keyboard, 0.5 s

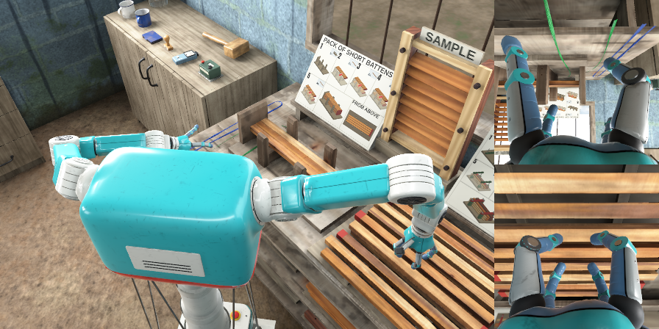R 423 1157 735, 0 100 0, 14 0 99, 57, tips 0 -35 123, 35 0 123, 0 35 123, -35 0 123. L -252 1161 1239, 61 64 47, -79 54 30, 100, tips 0 57 123, 90 0 114, 0 -57 123, -90 0 114. Base. Camera 2093, -4 71 70, 100 6 0

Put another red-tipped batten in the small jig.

R> d3 f10 s7 L> x1
